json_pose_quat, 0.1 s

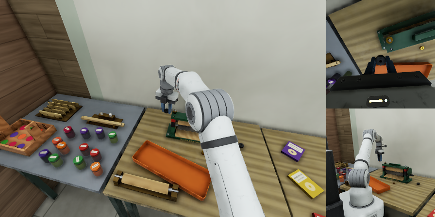R 581 453 195, 0 0 -100, 0 -100 0, 28. Camera 0 187 728, 70 34 -63, 44 -90 0
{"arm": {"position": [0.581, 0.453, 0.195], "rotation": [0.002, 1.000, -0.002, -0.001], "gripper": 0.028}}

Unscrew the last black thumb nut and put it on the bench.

{"arm": {"position": [0.555, 0.470, 0.149], "rotation": [0.002, 0.972, -0.236, -0.002], "gripper": 0.018}}
